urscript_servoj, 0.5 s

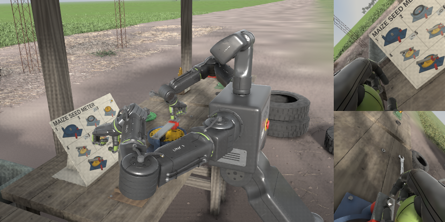R joints 111 48 -123 110 78 -107 153, 427 -350 100, -1 -9 -100, -11 -99 9, 13, tips 17 27 107, 17 67 108, 7 44 73, -10 40 62, -22 40 57. L joints 92 74 -81 135 53 -71 61, 454 251 201, 26 1 -96, -96 9 -26, 15, tips 17 -26 106, 17 -69 108, 6 -43 74, -10 -40 66, -22 -39 60. Torso joints 378. Base. Camera -180 1049 714, 40 -85 -35, -91 -42 -2
servoj([1.9353, 0.8448, -2.1471, 1.9160, 1.3698, -1.8702, 2.6676]) # right
rq_move(220) # right
set_thumb([0.017, 0.027, 0.107]) # right
set_index([0.017, 0.067, 0.108]) # right
set_middle([0.007, 0.044, 0.073]) # right
set_ring([-0.010, 0.040, 0.062]) # right
set_little([-0.022, 0.040, 0.057]) # right
servoj([1.6034, 1.2883, -1.4059, 2.3576, 0.9208, -1.2363, 1.0600]) # left
rq_move(214) # left
set_thumb([0.017, -0.026, 0.106]) # left
set_index([0.017, -0.069, 0.108]) # left
set_middle([0.006, -0.043, 0.074]) # left
set_ring([-0.010, -0.040, 0.066]) # left
set_little([-0.022, -0.039, 0.060]) # left
set_torso([0.378])
set_base([0.000, 0.000, 0.0000])

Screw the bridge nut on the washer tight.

servoj([1.9980, 1.1835, -2.1839, 2.2530, 0.8424, -1.5303, 1.9222]) # right
rq_move(219) # right
set_thumb([0.017, 0.028, 0.107]) # right
set_ring([-0.010, 0.040, 0.066]) # right
set_little([-0.021, 0.039, 0.060]) # right
servoj([1.5999, 1.2881, -1.4082, 2.3571, 0.9157, -1.2337, 1.0617]) # left
set_ring([-0.010, -0.041, 0.065]) # left
set_little([-0.021, -0.039, 0.059]) # left
set_torso([0.379])
set_base([0.000, 0.000, -0.0001])
